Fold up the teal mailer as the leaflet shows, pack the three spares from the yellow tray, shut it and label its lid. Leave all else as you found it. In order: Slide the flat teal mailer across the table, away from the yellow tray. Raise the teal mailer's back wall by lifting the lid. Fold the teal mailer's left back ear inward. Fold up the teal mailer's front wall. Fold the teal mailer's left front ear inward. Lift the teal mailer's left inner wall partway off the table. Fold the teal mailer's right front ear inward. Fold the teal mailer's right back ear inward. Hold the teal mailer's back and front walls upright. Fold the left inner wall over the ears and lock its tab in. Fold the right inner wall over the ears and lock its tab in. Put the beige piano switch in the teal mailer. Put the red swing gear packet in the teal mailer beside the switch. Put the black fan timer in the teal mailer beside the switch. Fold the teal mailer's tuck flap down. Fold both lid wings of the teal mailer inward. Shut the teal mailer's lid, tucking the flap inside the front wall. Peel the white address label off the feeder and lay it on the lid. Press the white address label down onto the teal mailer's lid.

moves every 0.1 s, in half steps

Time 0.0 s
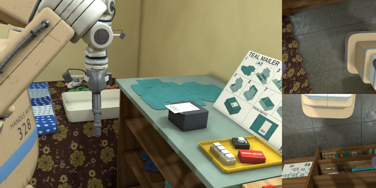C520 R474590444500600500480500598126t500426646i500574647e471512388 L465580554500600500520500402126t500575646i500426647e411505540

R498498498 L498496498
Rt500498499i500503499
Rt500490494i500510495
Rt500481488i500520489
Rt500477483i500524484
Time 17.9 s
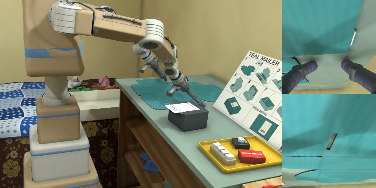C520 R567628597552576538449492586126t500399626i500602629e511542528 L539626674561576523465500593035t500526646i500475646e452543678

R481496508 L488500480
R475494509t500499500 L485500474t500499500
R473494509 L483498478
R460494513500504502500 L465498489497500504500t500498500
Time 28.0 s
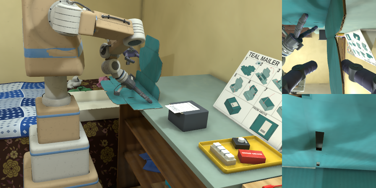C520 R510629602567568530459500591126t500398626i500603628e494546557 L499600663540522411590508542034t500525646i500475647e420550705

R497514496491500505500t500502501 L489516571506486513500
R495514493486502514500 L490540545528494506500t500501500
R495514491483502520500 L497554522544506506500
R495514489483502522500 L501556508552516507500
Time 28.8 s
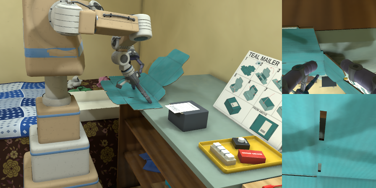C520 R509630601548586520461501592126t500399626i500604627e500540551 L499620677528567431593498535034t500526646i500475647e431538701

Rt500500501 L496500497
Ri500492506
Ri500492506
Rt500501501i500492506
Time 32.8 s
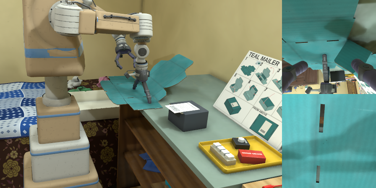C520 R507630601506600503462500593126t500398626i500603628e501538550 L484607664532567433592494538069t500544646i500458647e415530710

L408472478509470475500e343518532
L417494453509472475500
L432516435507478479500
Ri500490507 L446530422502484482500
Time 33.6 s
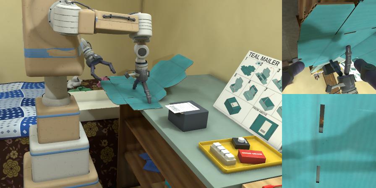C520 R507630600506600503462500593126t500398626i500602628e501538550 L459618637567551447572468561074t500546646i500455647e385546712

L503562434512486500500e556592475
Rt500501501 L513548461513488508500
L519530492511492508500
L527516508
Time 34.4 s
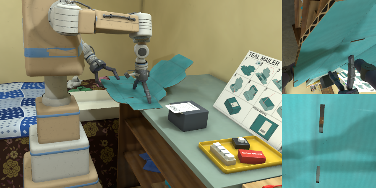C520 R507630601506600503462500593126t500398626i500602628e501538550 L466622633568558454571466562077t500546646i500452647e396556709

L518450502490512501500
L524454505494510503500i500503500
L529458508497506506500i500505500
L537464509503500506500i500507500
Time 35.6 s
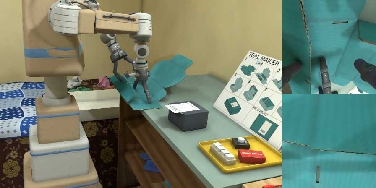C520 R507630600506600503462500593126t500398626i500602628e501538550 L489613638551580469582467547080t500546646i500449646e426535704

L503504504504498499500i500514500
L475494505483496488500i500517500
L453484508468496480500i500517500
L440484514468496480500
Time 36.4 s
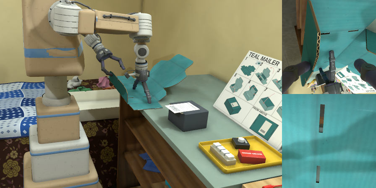C520 R507630600506600503462500593126t500398626i500602628e501538550 L470612647563562454573471562066t500546646i500463647e392542713

L456504575488472529500i500496500
L463506564486466543500i500495500
Ri500489508 L468512542487460555500i500495500
L475514525490454563500i500495500e556478503
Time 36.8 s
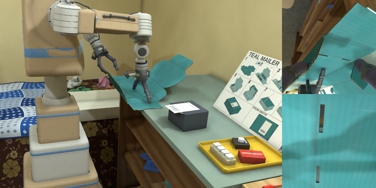C520 R507630600506600503462500593126t500398626i500602628e501538550 L462614659551577463558500581072t500546646i500458647e383537713

Rt500502502 L477516519497448570500
L478516515509440570500
L479518509518434563500
L484520502524432550500i500499500
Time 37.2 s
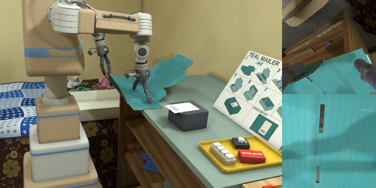C520 R507630600506600503462500593126t500398626i500603628e501538550 L457619663522596484513513598074t500546646i500455647e406532712

L484524496523432539500e639478454
L485526494517436537500e615482451
L487522494510446532500
L493512495506470519500
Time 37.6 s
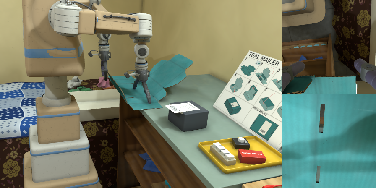C520 R507630600506600503462500593126t500398626i500603628e501538550 L454624662501600500470501595074t500546646i500455647e429529703

L496502497501490506500
hold
hold
L507498505
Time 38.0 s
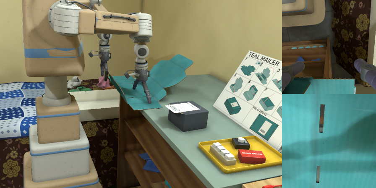C520 R507630600506600503462500593126t500398626i500603628e501538550 L454625663500600500468500595075t500546646i500455647e430529702

L517496512i500499500
L530488516
L543480514
L552476505
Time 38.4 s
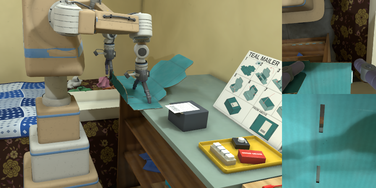C520 R507630600506600503462500593126t500398626i500603628e501538550 L460623666500600500468500595075t500546646i500454647e430528702

L551478493
Ri500488508 L551480478
L547484468
L537488461
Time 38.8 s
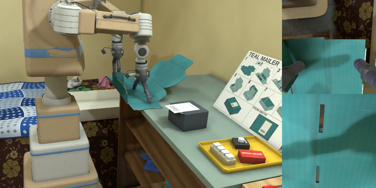C520 R507630601506600503462500593126t500398626i500602629e501538550 L472619661500600500468500595075t500546646i500455647e438526696

L532490454
L521494446e537498464
Ri500489508 L510498441i500499499e535496462
L497502443
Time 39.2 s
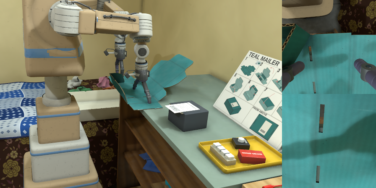C520 R507630601506600503462500593126t500398626i500602628e501538550 L476618650500600500468500595074t500546646i500455646e446525688

Rt500503501 L487508446
L474514450
L470514456i500499500
Rt500501501 L479508473
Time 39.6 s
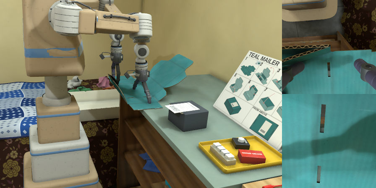C520 R507630600506600502462500593126t500400627i500603628e501538550 L471621641500600500468500595074t500546646i500455646e450528683

L493500493
Ri500487509 L514488520i500498501
Rt500501501 L529480544
L524480562
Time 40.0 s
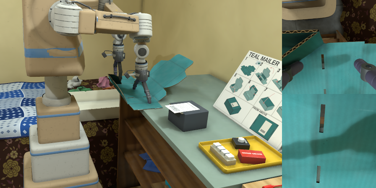C520 R507630600506600502462500593126t500399626i500603628e501538550 L475619647500600500468500595076t500546646i500453647e448527685

Rt500501501i500487509 L512486564i500501500
Rt500501501 L501492555
L491496539
L481500534i500501500
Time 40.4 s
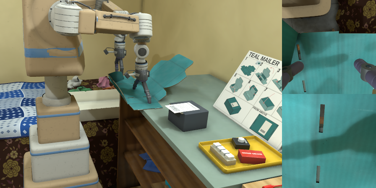C520 R507630600506600503462500593126t500399626i500602628e501538550 L474618658500600499468501595076t500546646i500454647e442525692

L477502533
Rt500501501 L483500522
hold
L498498498
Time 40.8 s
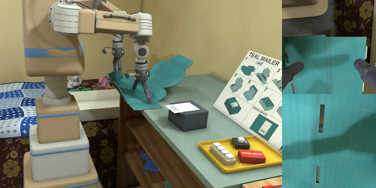C520 R507630600506600503462500593126t500398626i500602628e501538550 L472619662500600500468500595075t500546646i500454647e438526696

hold
hold
hold
L485482524t500489500i500512500
L470470546501498496500e449476536
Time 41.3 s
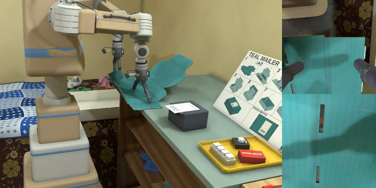C520 R507630600506600503462500593126t500398626i500602628e501538550 L471618663500600500468500595075t500546646i500454647e436525697

L465472536495494473500t500489500i500512500
L466480512488490452500t500497499i500505499
L467482502476490450500t500489498i500517497
L470484500464494455500t500496499i500505499
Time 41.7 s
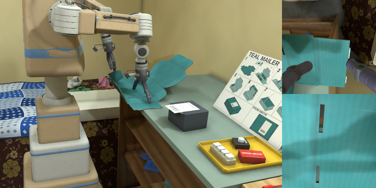C520 R507630600506600503462500593126t500398626i500602628e501538550 L464613669527596491465518592046t500532646i500470646e411526711

L472486500459500446500t500488498i500516497
L470488500460500434500t500502501i500495501
L469506506480492437500
L469530508499484449500i500491502
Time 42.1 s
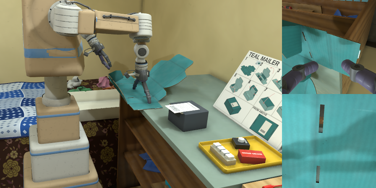C520 R507630601506600503462500593126t500398626i500602628e501538550 L460611669559575471476551583034t500527645i500476645e370535711

L469546506507478463500i500496501
L460560511508474471500
L448580513509472477500e558570508
L452580510508478485500e557588497
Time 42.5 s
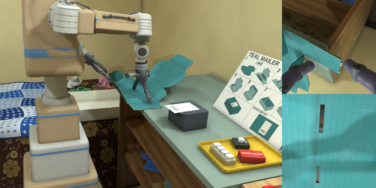C520 R507630600505600503462500593126t500398626i500602628e501538550 L451624672581557487475553581043t500530646i500470646e373543710

L476564499507488493500e538576491
L499546494e522554489
L505540493504500501500e513540490
L516530498504500501500e513528492
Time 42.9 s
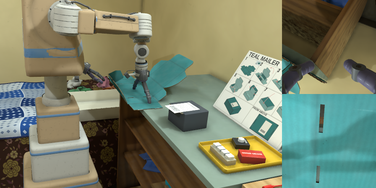C520 R507630600506600503462500593126t500398626i500602628e501538550 L449636673583555494472551581043t500530646i500470647e378555708

Rt500502502 L533514506
Ri500488509 L545502512
L551496515
L539478513498500502500
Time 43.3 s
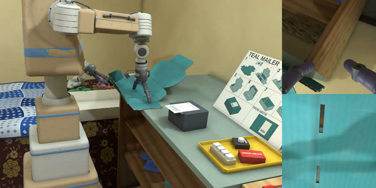C520 R507630600506600503462500593126t500398626i500603628e501538550 L458638676583555494472550582043t500530646i500470647e382556708

L517448506490502501500
L510426499484506502500
L511422489481510508500
L519428480478516515500
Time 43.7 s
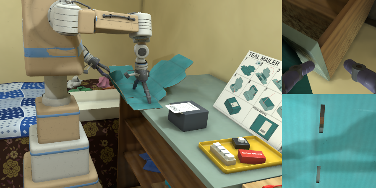C520 R507630600506600502462500593126t500398626i500603628e501538550 L462625676581556486474557578043t500530646i500471647e376545711

Ri500487510 L523434477473524523500
L525442475476530529500i500499500
Rt500502501i500486510 L532446472483530536500
L539448467491530539500
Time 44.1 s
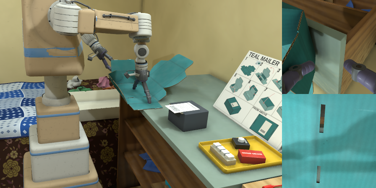C520 R507630600506600502462500593126t500399626i500603628e501538550 L467613670564567462476564573043t500530646i500471647e377537712

L545450466499530542500
L547454462508526543500i500498500e641480504
L548460458517520543500e657464490
Ri500485510 L548464454523518541500
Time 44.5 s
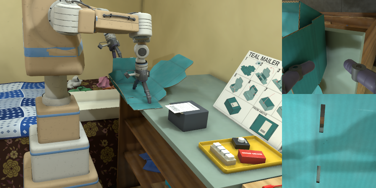C520 R507630600506600502462500593126t500399626i500603628e501538550 L476605663534583456472553580043t500530646i500470646e403533713

Rt500501501 L547470452527516540500
L535476460522512531500e629450440
L517486478512506518500
Ri500486510 L497488504511502508500i500498501
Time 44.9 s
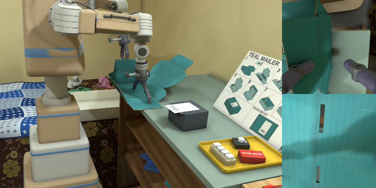C520 R507630600505600503462500593126t500399626i500602628e501538550 L483601656511594467469535589044t500530646i500470646e428524703

L486480526521500507500
L486466530529500510500e523446475
L491456521531500510500e529432465
L495446509531500510500e535424452
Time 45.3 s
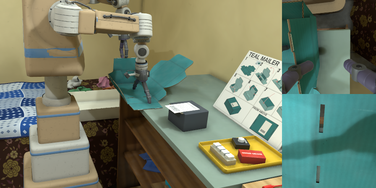C520 R507630600506600503462500593126t500398626i500602628e501538550 L481595662506599485468516593045t500530646i500469647e432514699

L498440500529500512500i500500499e534420442
R493492491 L507450475523500509500e540424429
R493456491e494458513 L521474434i500501499e544444423
R495444493e494448511 L522492428i500501500e540472439
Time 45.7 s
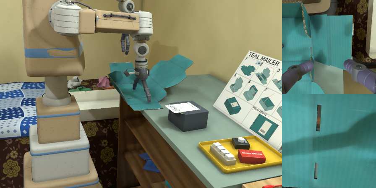C520 R507628600505600502462501593126t500399627i500597633e501534550 L482586660500600500467500595045t500530646i500469646e439499685

R497464496t500499499i500503498 L509498461
Ri500511492
Ri500512491
hold
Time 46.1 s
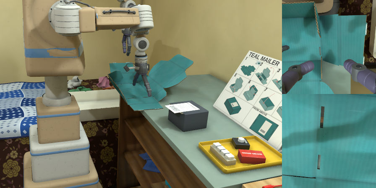C520 R507622600506600499461503592126t500399627i500599631e501531551 L484586653500600500467500595044t500530646i500470646e441498681

hold
hold
R499498494
hold
hold
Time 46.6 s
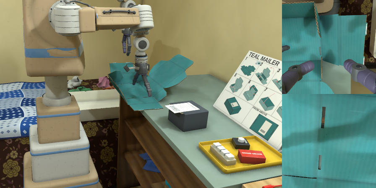C520 R507622599506600499461503592126t500399627i500601629e501530551 L484586652500600500467500595044t500530646i500470647e441498682

hold
R500472482t500512510i500487508e510474487 L511504463503500496500t500512500i500488500
R502446466e516450470 L523510430505500493500t500516500i500485500
R504440456t500512510i500487508e517438462 L527512415505500491500t500513500
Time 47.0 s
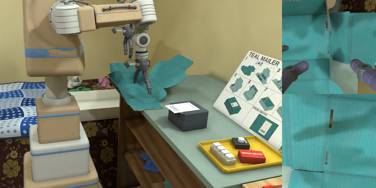C520 R507615595507600500461503592126t500409635i500590636e503525547 L488588643504600502467499595067t500543646i500459647e445498676

R496446455t500511508i500490507e513446463 L527516417503500490500
R478464453500502502500t500511508i500488508e515466460 L524524428501500490500
R460484448499504504500t500511507i500488507e515478460 L517538446501500492500
R453490443499504504500t500511505i500487506e511476463 L510558469
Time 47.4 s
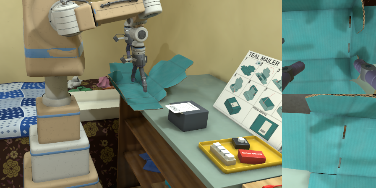C520 R502609584505600500463502593126t500422645i500578644e506516538 L493595630509600504467499595074t500546646i500455647e453502665

R453492443499504504500t500509502i500488503e511484463 L501574490500500498500
R451492443499504504500t500507501i500491502e511490463 L498584500
R451492445499504504500t500504500i500487500 L498584502
R453492445499502504500t500504500i500488500 L498578500
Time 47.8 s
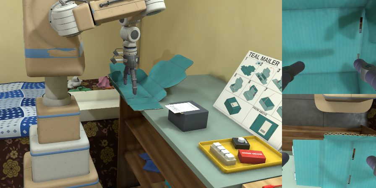C520 R492608572503600501465501594114t500432646i500563647e508513530 L493613629509600504467499595074t500546646i500455646e458514663

R453494445499502506500t500509500i500489500 L496570499
R454496448499504506500t500510500i500489500 L496552499
R458504452t500509500i500488500 L498538500
R472530470t500507500i500496500 L498528500
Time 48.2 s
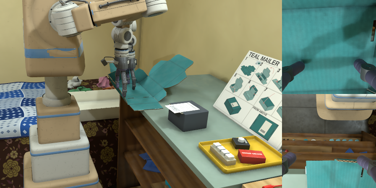C520 R483609562501600501467500594089t500443646i500549647e510513524 L493624629509599504467499595074t500546646i500455647e460523662

R489552491t500507500i500495500 L498518500
R496540499t500507500 L498512502
R500514502t500508500 L498510502502500500500i500498501
Rt500503500i500490499
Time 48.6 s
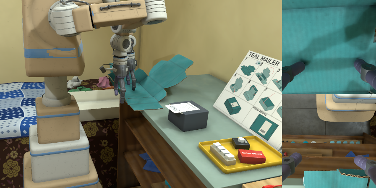C520 R482616561500600500467500594079t500451646i500546647e511520526 L493625629510599503467500595073t500546646i500456645e460524662

Ri500499500
Rt500501500 Li500497502
hold
R500496502t500502500
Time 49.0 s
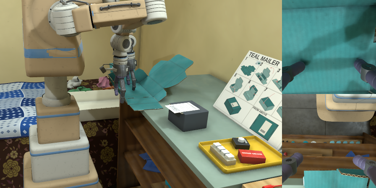C520 R483616561500600500467500594075t500453646i500545647e511520526 L493625629510599503467500595073t500546646i500456646e460524663

R499496504 Li500496502
hold
Li500496502
Li500495502
hold
